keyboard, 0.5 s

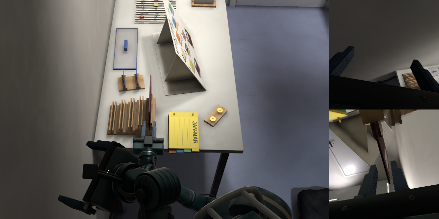R -41 1187 795, 1 0 100, -100 -1 1, 26. L -160 680 340, -75 52 40, 37 -17 91, 110. Base. Camera 1331, 1 81 59, 100 -1 0

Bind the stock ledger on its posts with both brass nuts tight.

R> w42 x25
